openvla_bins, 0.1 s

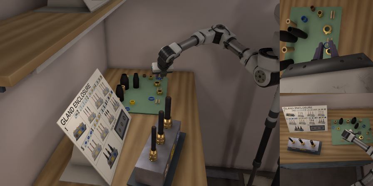R 111 -92 1380, -9 43 90, 99 -9 14, 21. Base. Camera 708, -1 -87 -49

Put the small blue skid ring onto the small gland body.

126 132 110 128 121 124 0 128 128 128
